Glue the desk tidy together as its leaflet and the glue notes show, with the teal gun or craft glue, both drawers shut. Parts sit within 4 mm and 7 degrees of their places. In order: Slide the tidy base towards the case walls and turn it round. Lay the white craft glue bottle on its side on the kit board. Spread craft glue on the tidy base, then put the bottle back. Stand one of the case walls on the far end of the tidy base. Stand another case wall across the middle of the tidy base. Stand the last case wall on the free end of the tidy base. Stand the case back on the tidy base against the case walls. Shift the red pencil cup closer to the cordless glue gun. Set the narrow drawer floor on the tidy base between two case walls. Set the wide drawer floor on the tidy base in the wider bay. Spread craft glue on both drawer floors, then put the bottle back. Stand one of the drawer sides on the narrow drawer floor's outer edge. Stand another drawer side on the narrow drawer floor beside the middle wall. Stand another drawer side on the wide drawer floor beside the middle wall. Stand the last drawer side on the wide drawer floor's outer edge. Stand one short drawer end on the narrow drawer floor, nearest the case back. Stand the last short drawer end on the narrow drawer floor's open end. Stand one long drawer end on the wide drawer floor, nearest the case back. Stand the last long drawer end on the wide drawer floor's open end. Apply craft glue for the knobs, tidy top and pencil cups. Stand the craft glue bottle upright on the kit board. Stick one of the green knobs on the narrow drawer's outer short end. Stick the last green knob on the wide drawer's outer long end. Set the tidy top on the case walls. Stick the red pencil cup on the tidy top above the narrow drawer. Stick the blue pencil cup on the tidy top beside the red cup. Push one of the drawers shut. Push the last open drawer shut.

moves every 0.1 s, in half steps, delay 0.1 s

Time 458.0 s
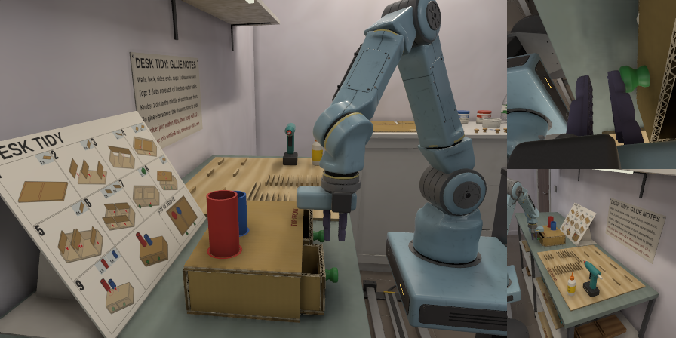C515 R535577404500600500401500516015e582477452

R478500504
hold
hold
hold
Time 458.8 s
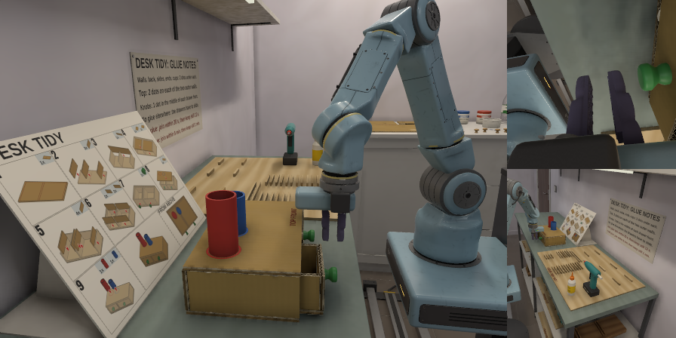C515 R537577403500600500401500516015e581477451

R532500451
R512500432
R496500417
R489500411
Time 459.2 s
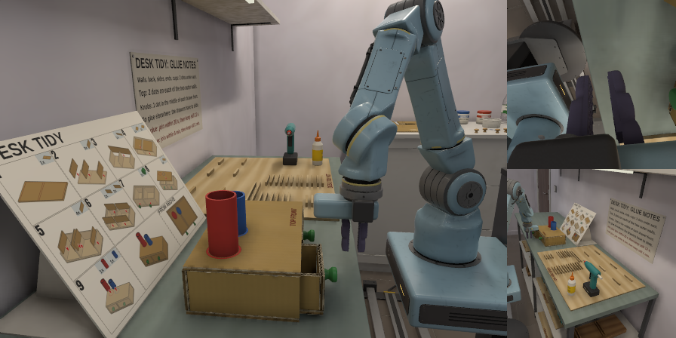C515 R542577390500600500401500516015e581478447

R488500415
R490500423
R492500442
R494500459
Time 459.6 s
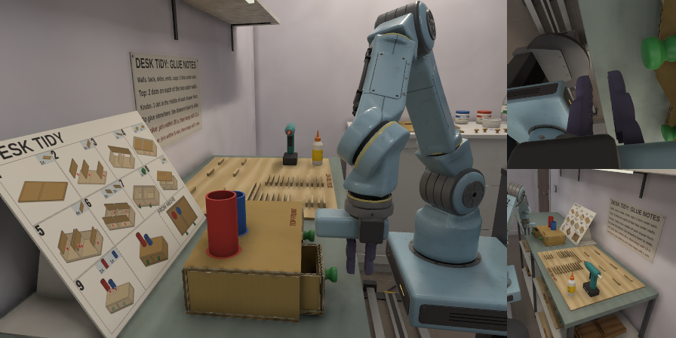C515 R540578373500600500401500516015e573484437

R498500481
hold
hold
R485500503
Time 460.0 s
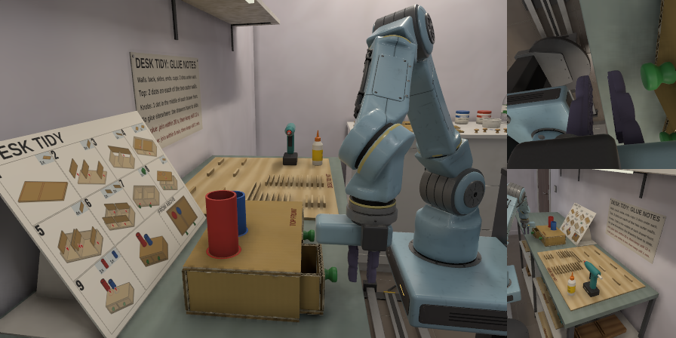C515 R539578369500600500401500516015e571486433

R470498505
R466500505
R469500504
R469500504
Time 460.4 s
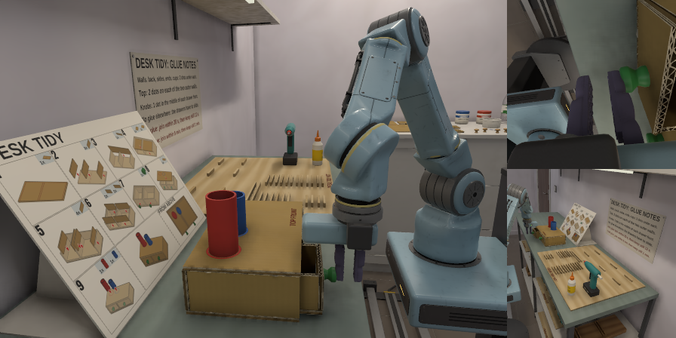C515 R534577370500600500401500516015e569487434

R470500505
R475500505
R480500503
R488500501
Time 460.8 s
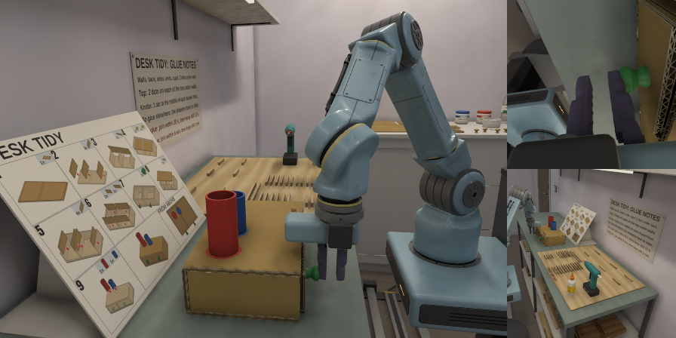C515 R527578371500600500401500516015e566489434

hold
hold
R517498498
R534494495
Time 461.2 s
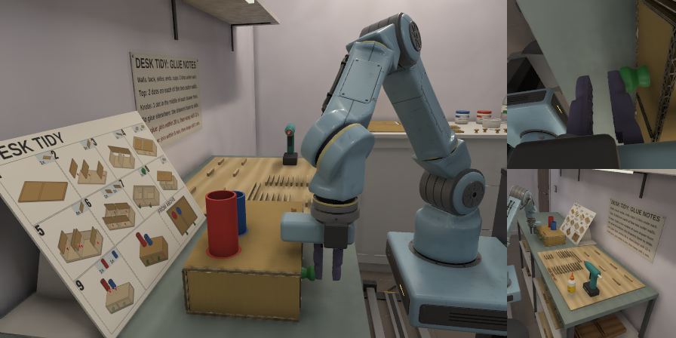C515 R527578371500600500401500516015e565489434

R541480494
R539462495
R529438497
R513420497
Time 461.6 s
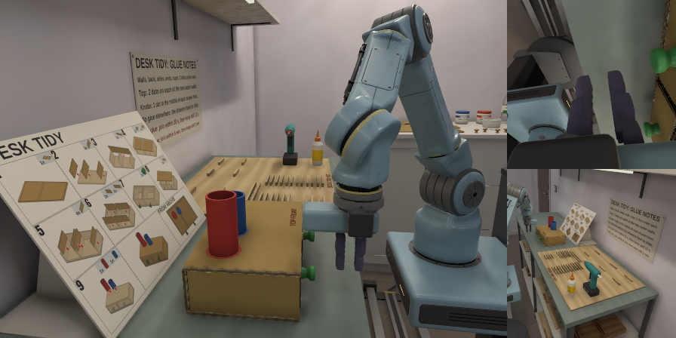C515 R535571370500600500401500516015e571486435

R505410498
R505408498
R507406499
R506406501501498498540
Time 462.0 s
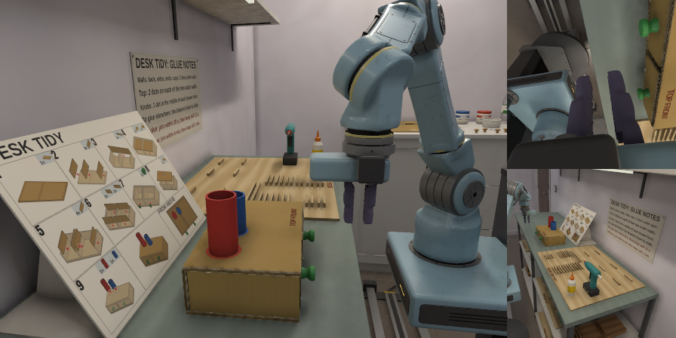C515 R537551370500600500401500516015e578481438

R504414500501500498540
R501426498500500500540
R498444499500500500535
R500462500
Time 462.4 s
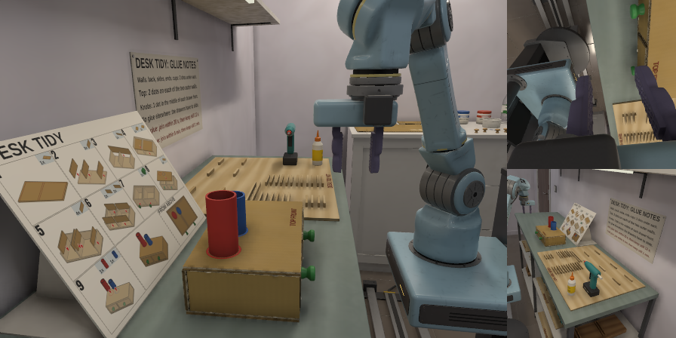C515 R537533369500600500401500516045e582479439

R500484500
hold
hold
R500500500
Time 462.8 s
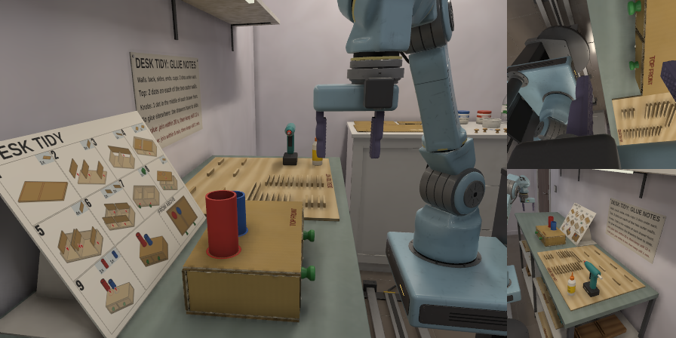C515 R537530369500600500401500516060e583479438

hold
hold
hold
hold
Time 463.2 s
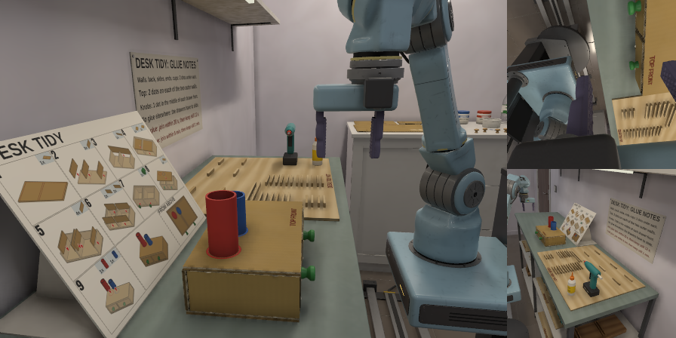C515 R537530369500600500401500516060e583479438

hold
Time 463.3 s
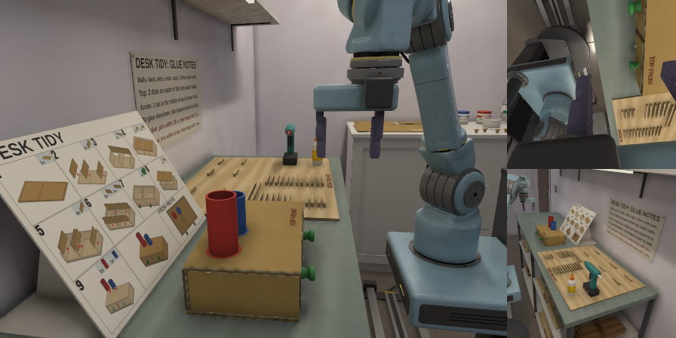C515 R537530369500600500401500516060e583479438

hold
hold
hold
hold
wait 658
done
